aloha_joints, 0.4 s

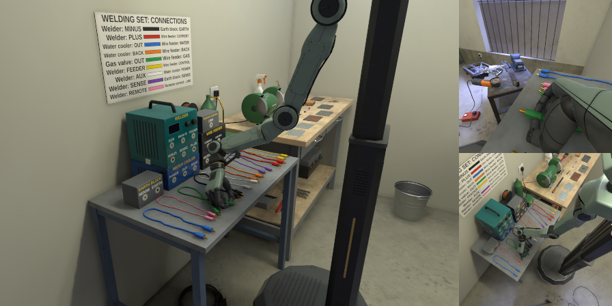R joints -12 11 54 44 -86 -75, 355 217 799, -52 3 -85, 6 100 0, 2, tips 22 39 128, 24 69 130, 8 52 86, -13 48 76. Torso joints 836. Base. Camera -163 1213 1480, 43 -83 -37, -89 -46 0
[-0.209, 0.197, 0.950, 0.766, -1.508, -1.307, 0.02, 0.022, 0.039, 0.128, 0.024, 0.069, 0.130, 0.008, 0.052, 0.086, -0.013, 0.048, 0.076, 0.836, 0.000, 0.000, 0.000]

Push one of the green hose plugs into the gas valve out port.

[-0.207, 0.159, 1.103, 0.764, -1.592, -1.229, 0.00, 0.025, 0.063, 0.115, 0.030, 0.047, 0.116, 0.008, 0.052, 0.080, -0.013, 0.049, 0.072, 0.836, 0.000, 0.000, 0.000]
